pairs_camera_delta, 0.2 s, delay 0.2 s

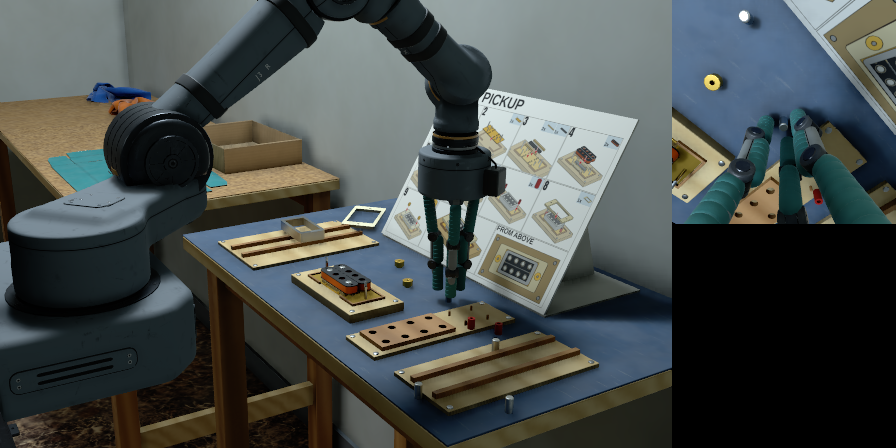R 165 87 1239, 0 95 31, 88 -15 45, 21. Base. Camera 493, -1 -95 -31

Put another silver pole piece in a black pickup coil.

position x=+0 y=+4 z=+1 rotation rx=+0.1 ry=+0.0 rz=-0.1 | base forward=+0 left=+0 turn_left=+0.0
